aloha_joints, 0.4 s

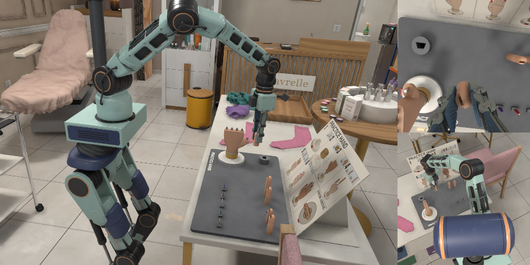R joints 17 45 39 88 -32 59 8, 579 83 195, 0 0 -100, 39 -92 0, 20. Torso joints 401. Base. Camera 497 -1003 693, -13 90 -42, 99 16 5
[0.300, 0.785, 0.687, 1.529, -0.556, 1.027, 0.133, 0.15, 0.401, 0.000, 0.000, 0.000]

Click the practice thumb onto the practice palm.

[0.091, 0.765, 0.638, 1.516, -0.508, 1.030, 0.627, 0.00, 0.400, 0.000, 0.000, 0.000]
